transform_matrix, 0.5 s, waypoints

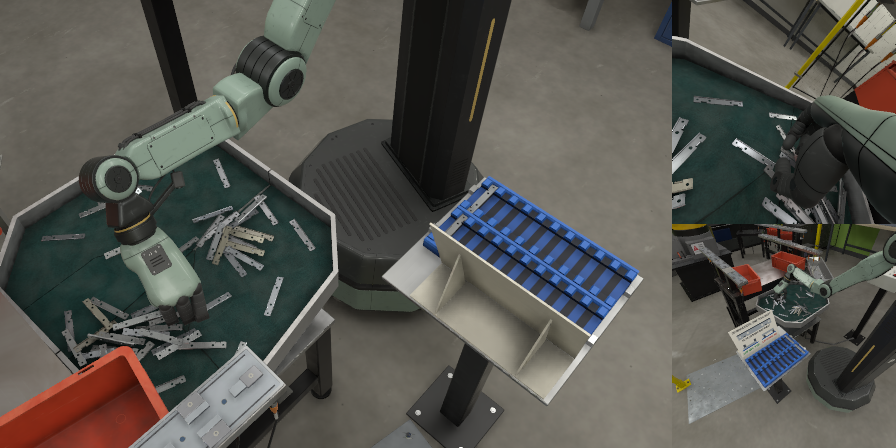R 617 342 42, 0 1 -100, -15 99 1, 6, tips 22 38 129, 24 74 131, 8 53 90, -13 48 79. Base. Camera 620 923 1010, -26 -52 -81, -89 45 -1
matrix: -0.989 -0.146 -0.003 0.617 -0.146 0.989 0.010 0.342 0.001 0.010 -1.000 0.042; gripper: 0.006; thumb: 0.022 0.038 0.129; index: 0.024 0.074 0.131; middle: 0.008 0.053 0.090; ring: -0.013 0.048 0.079
base: 0.000 0.000 0.000

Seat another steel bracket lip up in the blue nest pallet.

matrix: -0.989 -0.145 -0.006 0.583 -0.145 0.989 0.031 0.338 0.001 0.031 -1.000 0.004; thumb: 0.022 0.039 0.129; index: 0.023 0.074 0.131
base: 0.000 0.000 -0.001
